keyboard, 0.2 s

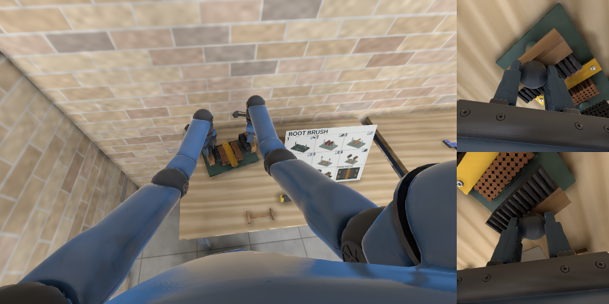R 115 753 603, 0 100 0, 20 0 98, 34. L -100 755 523, 0 100 0, 52 -1 85, 35. Base. Head -11 56. Camera 879, 0 83 56, 100 0 0

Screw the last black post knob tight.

R> e25 x9 L> e25 x34
